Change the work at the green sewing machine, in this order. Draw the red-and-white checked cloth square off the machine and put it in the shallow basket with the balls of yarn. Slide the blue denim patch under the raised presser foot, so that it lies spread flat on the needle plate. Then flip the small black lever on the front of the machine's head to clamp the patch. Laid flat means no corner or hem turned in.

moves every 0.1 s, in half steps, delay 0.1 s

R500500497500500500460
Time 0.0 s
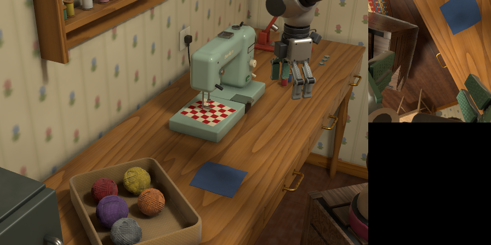C530 R570648559500600501471499596112

R495506506500504503460
R487514520502510507460
R481526536503518512500
R476532549507524518500
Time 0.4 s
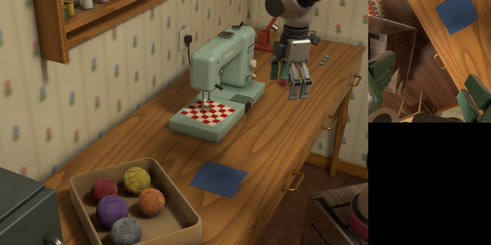C530 R568651563496600501478498598101

R472536557507528520460
R470540560508528523463
R470542563508530523500
R470540563508532523500
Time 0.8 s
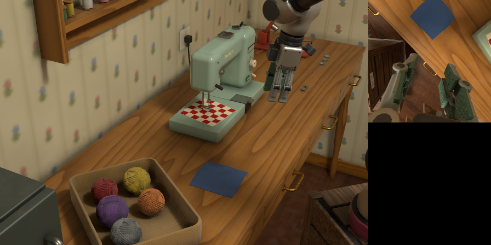C530 R562659576481598508500492600045

R472538561508532523500
R472538561508530523500
R472538561508530523500
R472538561508532523500
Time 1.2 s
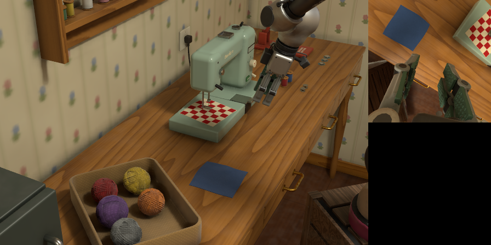C530 R557666588469594516520490597045

R472538561509532524500
R472538564509532524500
R472538564508530523500
R470540563508530523500
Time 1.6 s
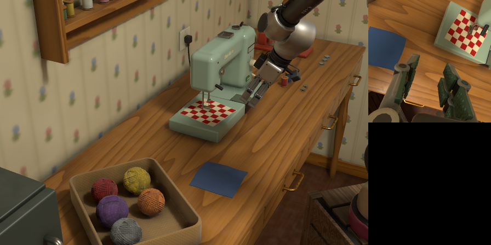C530 R550676604458586530546491588045

R468544566508530523500
R463550570506530522500
R457556573504526521500
R450562573504520518500
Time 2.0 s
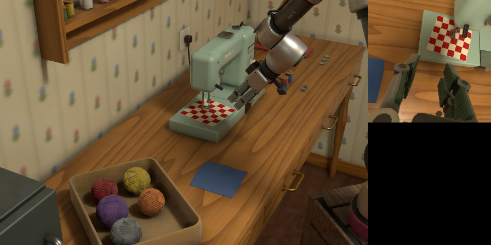C530 R542686618453577542564497577045

R448564569505514514500
R448564559504510508500
R455554546
R463544532
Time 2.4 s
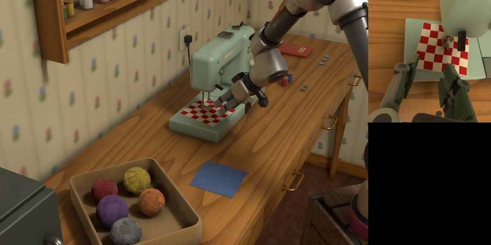C530 R532699632452574548570499571045

R477526518
R488512506500500503500
hold
hold
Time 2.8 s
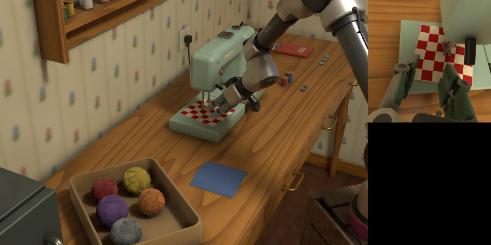C530 R529703635452573548570500571045

hold
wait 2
R499502492
hold
hold
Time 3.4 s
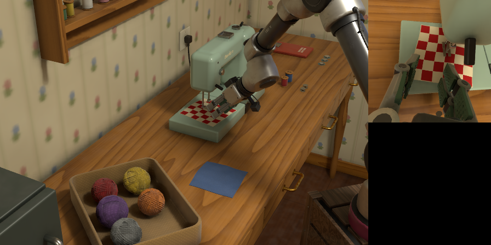C530 R529703634451573548570500571045

hold
R498502496
R496506499
R494508501
R494508501
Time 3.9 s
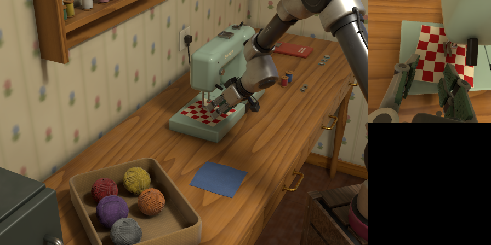C530 R529704635451573548570500571045

R493508500
R493508500
R494508501
R496508502
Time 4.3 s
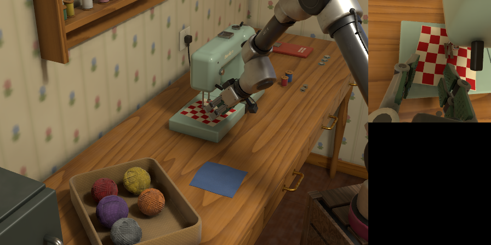C530 R527705636451573548570500571045

R494508501
R494508501
R494508501
R493508502
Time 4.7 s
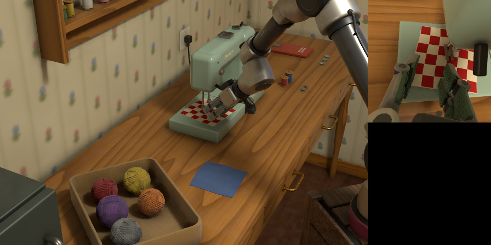C530 R526706637451573548570500571045

R492508501503498500500
R494508501
R494508501500500500500
R494508501
